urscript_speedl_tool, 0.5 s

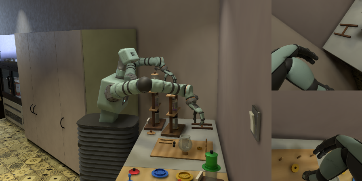R 358 531 1634, 0 100 0, 47 0 -88, 42, tips 12 12 105, 18 67 105, 3 67 105. L 270 413 2343, 0 100 0, -91 0 42, 69, tips 13 1 104, 18 -80 105, 3 -79 105. Base. Camera 697, -1 20 98, 100 3 0

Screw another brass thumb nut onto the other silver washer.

speedl(in_tool([-0.026, 0.058, 0.163, 0.01, 0.01, 0.66]), a=5) # right
rq_move(120) # right
set_thumb([0.000, 0.000, 0.000]) # right
set_index([0.000, 0.000, 0.000]) # right
set_middle([0.000, 0.000, 0.000]) # right
speedl(in_tool([0.000, 0.000, 0.000, 0.00, 0.00, 0.00]), a=5) # left
rq_move(38) # left
set_thumb([0.000, 0.000, 0.000]) # left
set_index([0.000, 0.000, 0.000]) # left
set_middle([0.000, 0.000, 0.000]) # left
set_base([0.000, 0.000, 0.000])
